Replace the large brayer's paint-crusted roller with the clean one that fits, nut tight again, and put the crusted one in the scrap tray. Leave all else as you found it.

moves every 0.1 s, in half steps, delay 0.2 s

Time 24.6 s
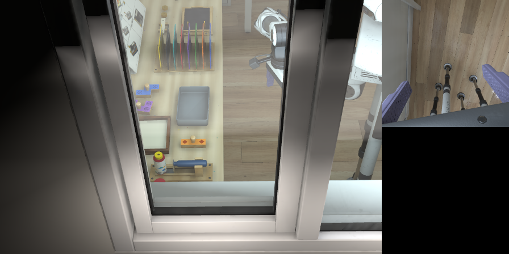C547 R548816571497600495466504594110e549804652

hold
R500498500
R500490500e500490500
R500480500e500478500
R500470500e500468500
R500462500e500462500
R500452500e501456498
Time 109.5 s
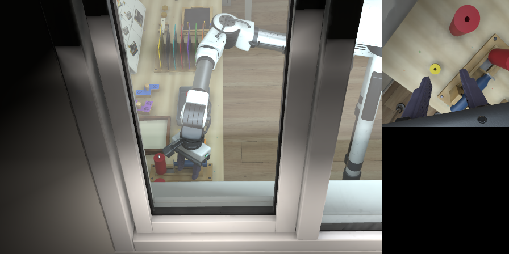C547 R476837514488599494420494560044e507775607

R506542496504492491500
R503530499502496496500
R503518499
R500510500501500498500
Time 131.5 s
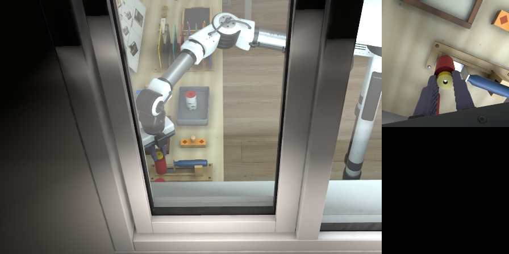C547 R453838534500600501589500545022e508774606

R498500499500604500511
R498500499500568500500
hold
hold
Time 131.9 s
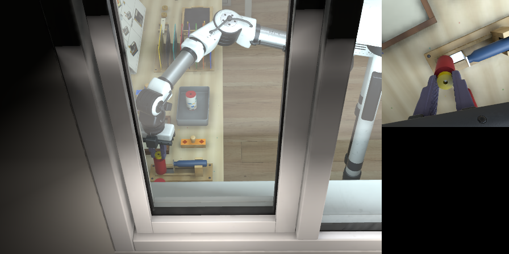C547 R452838534500600500596500471022e508771605

hold
R502500501500500500500
hold
hold
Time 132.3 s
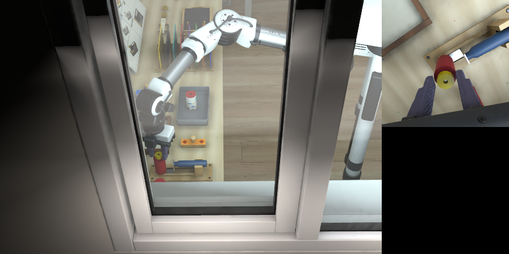C547 R452838534500600500594500466033e509770605

hold
R500500500500454500500
R500500500498408499500
R500500500498388499500
R498500499497388501500
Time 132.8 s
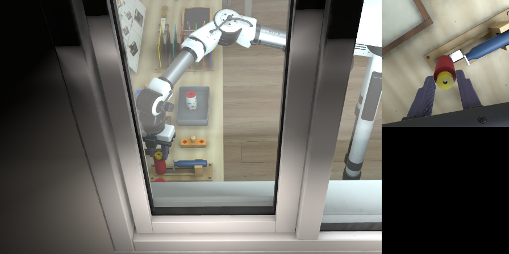C547 R453838534500600500598500478033e508771605

R500500500499388502500
R500500500500386500500
R500500500498386499500
R500500500498388499500
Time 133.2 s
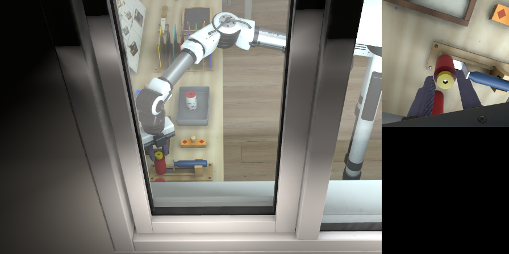C547 R453838534500600500583500556033e508774606

R499502502497388501500
R500500500497386501500
R500500500499386502500
R501500498499388502500
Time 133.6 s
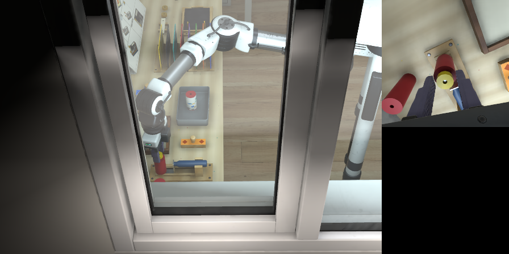C547 R452838534500600500515500599033e507777607

R500500500498388499500
R500500500498386499500
R500500500497386501500
R500500500497388501500
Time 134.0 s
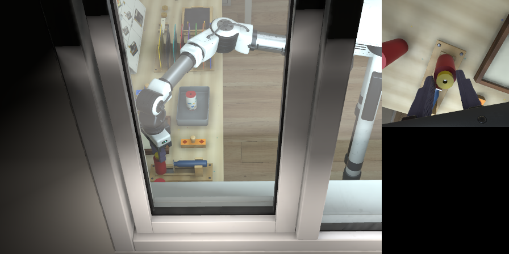C547 R452838534500600500437500578033e506780607

R500500500500388500500
R500500500500386500500
R500500500498386499500
R499500502497388501500
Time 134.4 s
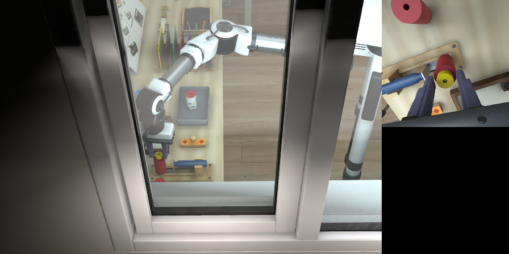C547 R452838534500600500400500506033e506782607

R500500500497388501500
R500500500500388500500
R500500500500386500500
R500500500498386499500
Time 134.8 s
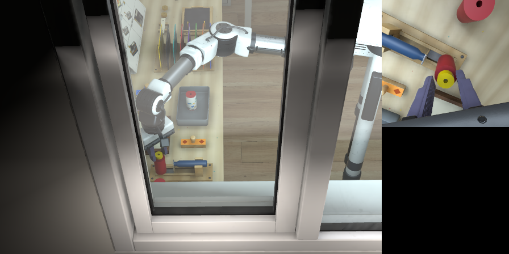C547 R453838534500600500428500431033e506784608

R500500500498388499500
R500500500497388501500
R500502500497386501500
R500502500500394500500
